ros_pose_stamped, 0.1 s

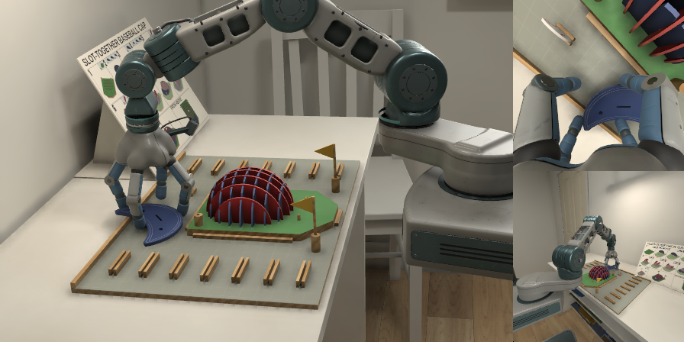R 648 149 793, 5 -7 -100, -17 98 -8, 93, tips 0 -53 157, 60 0 157, 0 59 158, -53 0 157. Base. Camera -162 1407 1426, 39 -84 -36, -91 -41 -5
pose: {position: {x: 0.6481, y: 0.1487, z: 0.7927}, orientation: {x: -0.085, y: 0.995, z: -0.039, w: 0.021}}
gripper: {position: 0.0928}
thumb: {thumb_x: 0.0000, thumb_y: -0.0526, thumb_z: 0.1571}
index: {index_x: 0.0601, index_y: 0.0000, index_z: 0.1574}
middle: {middle_x: 0.0000, middle_y: 0.0592, middle_z: 0.1576}
ring: {ring_x: -0.0533, ring_y: 0.0000, ring_z: 0.1573}
base: {forward: 0.0000, left: 0.0000, turn_left: 0.000}

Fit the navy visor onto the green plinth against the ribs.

pose: {position: {x: 0.6481, y: 0.1488, z: 0.7976}, orientation: {x: -0.085, y: 0.995, z: -0.039, w: 0.021}}
gripper: {position: 0.0984}
thumb: {thumb_x: 0.0000, thumb_y: -0.0593, thumb_z: 0.1577}
index: {index_x: 0.0588, index_y: 0.0000, index_z: 0.1575}
middle: {middle_x: 0.0000, middle_y: 0.0586, middle_z: 0.1577}
ring: {ring_x: -0.0599, ring_y: 0.0000, ring_z: 0.1576}
